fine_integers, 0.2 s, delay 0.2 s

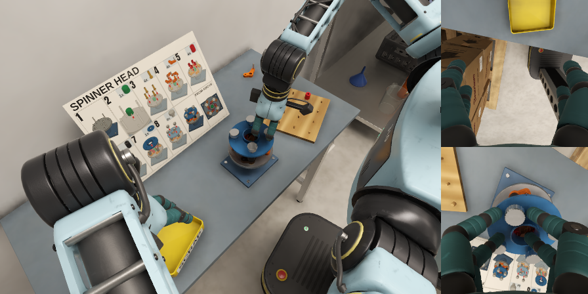R 367 -13 165, 8 2 -100, -25 97 0, 28, tips 19 -22 131, 19 22 131, -19 21 131, -19 -21 131. L 351 389 316, 0 0 -100, 0 -100 0, 112, tips 19 66 131, 19 -66 131, -19 -66 131, -19 66 131. Base. Camera 184 406 739, 36 -44 -82, -82 -57 -5
36661,-1291,16504,-3791,30373,166,2803,1866,-2205,13100,1857,2218,13091,-1857,2085,13079,-1857,-2096,13083,35090,38941,31571,31401,-7,-42,11170,1858,6608,13105,1857,-6613,13101,-1857,-6612,13102,-1857,6609,13103,0,0,0

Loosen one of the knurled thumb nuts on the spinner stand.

36311,-2332,16587,13680,27481,-573,2830,1865,-2145,13109,1857,2236,13086,-1857,2170,13115,-1857,-2206,13103,35102,38940,31579,31407,-6,-44,11170,1858,6608,13105,1857,-6614,13101,-1857,-6612,13102,-1857,6609,13103,-5,3,1
